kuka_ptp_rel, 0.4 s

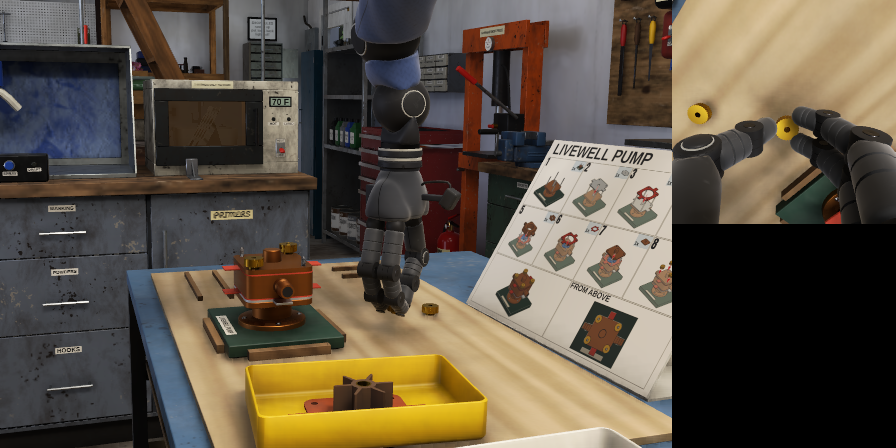R joints 115 19 -126 107 -58 14 -34, 727 -44 59, 1 0 -100, -88 -48 0, 14, tips 0 -19 176, 15 17 178, -15 18 178. Torso joints 655. Base. Camera 152 -927 331, 47 87 -16, 88 -47 1

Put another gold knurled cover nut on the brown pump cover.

PTP_REL {A1 7.79, A2 -2.04, A3 -1.68, A4 4.16, A5 3.12, A6 5.12, A7 -36.00}
GRIP(10.5)
SET_torso({t1 1.1})
